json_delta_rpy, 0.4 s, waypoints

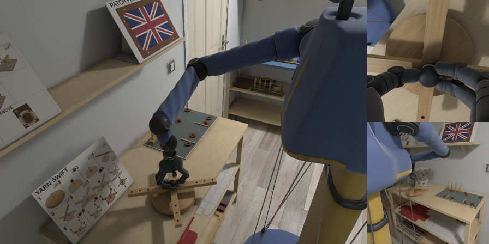R 627 150 100, -1 0 -100, 88 47 -1, 22, tips 0 -23 157, 15 20 159, -15 22 160. Base. Camera 282 994 1112, 25 -78 -58, -96 -28 -4

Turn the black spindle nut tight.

{"arm": {"position": {"x": -1.0, "y": -0.2, "z": -0.5}, "rotation": {"roll": -0.3, "pitch": 0.1, "yaw": 3.5}, "grip": 0.21, "thumb": {"thumb_x": 0.0, "thumb_y": -5.6, "thumb_z": 0.1}, "index": {"index_x": 0.0, "index_y": 6.4, "index_z": 0.4}, "middle": {"middle_x": 0.0, "middle_y": 4.8, "middle_z": 0.2}}}
